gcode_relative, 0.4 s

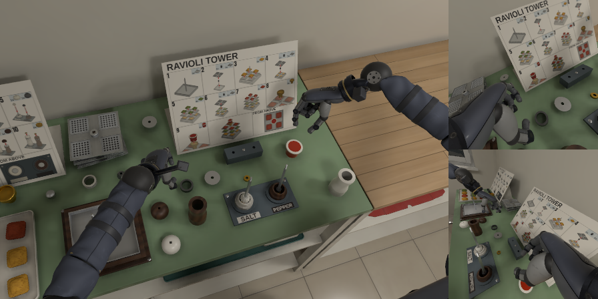R 601 -201 207, -29 35 -89, 77 64 0, 16, tips 15 25 124, 15 69 126, 6 43 74, -10 40 66, -21 39 59. L 629 170 96, -7 -35 -93, -99 17 1, 24, tips 17 -20 106, 17 -74 108, 6 -44 74, -9 -40 66, -21 -39 60. Base. Camera 158 266 1015, 46 -24 -85, -35 -93 7

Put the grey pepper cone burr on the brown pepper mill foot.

T1 G91 G1 X0.0 Y0.0 Z0.0 A0.0 B0.0 C0.0 S15.0
T2 G91 G1 X21.3 Y45.5 Z-12.2 A-0.9 B-0.5 C16.0 S24.1
